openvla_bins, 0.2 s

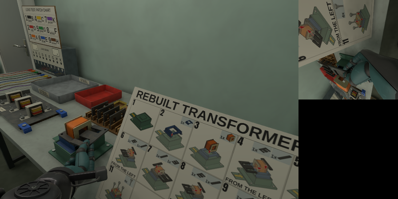R -173 130 422, -18 -56 81, 4 81 58, 0, tips 15 39 122, 24 54 121, 6 54 122, -8 29 64, -17 31 56. Base. Camera 402, 8 -90 -42

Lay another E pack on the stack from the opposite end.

126 130 130 124 138 138 0 128 128 128 128 128 128 128 128 128 128 128 128 128 128 128 128 128 128
